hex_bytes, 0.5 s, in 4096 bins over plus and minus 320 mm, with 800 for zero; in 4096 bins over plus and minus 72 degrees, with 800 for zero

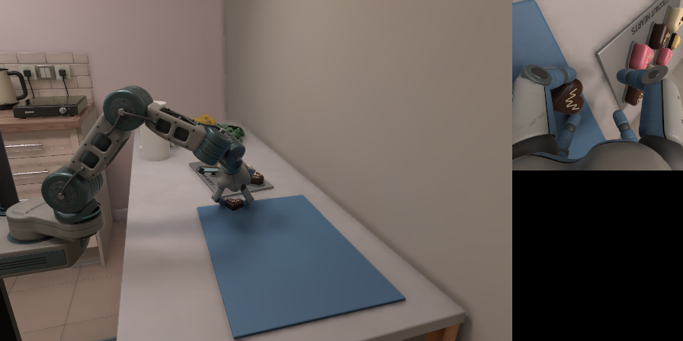R -64 467 1039, 3 77 64, 74 -45 51, 89, tips 0 -56 157, 52 0 157, 0 52 157, -55 0 157. Base. Camera 517, 0 35 94, 100 -1 0

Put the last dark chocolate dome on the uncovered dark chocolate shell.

85485479A7FB7F780B8ED8008198007E38008008007E3800823800800800800800
